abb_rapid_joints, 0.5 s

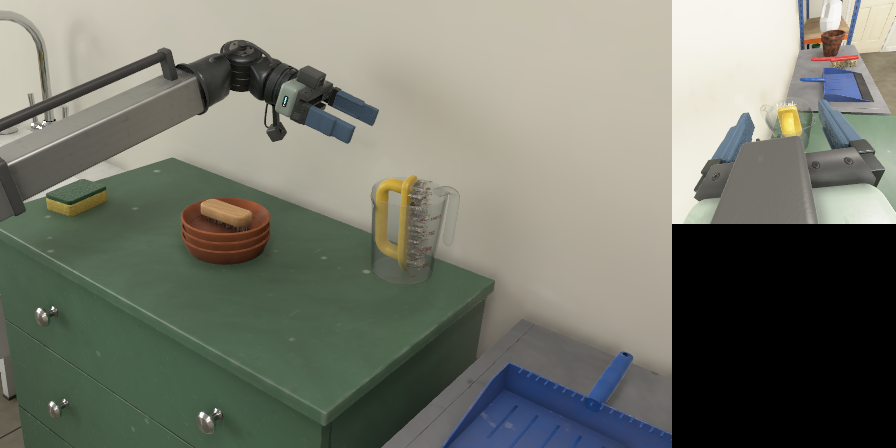R joints -39 104 272 291 -69 -74 70, 1036 544 240, 83 -48 -27, -50 -87 0, 94. Camera 847 -559 591, 13 89 -43, 99 -12 6
MoveAbsJ [-38.9,103.6,272.4,291.5,-68.8,-74.3,70.3], vmax, fine, tool0;
g_MoveTo 93.6;

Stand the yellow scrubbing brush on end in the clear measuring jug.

Stop;
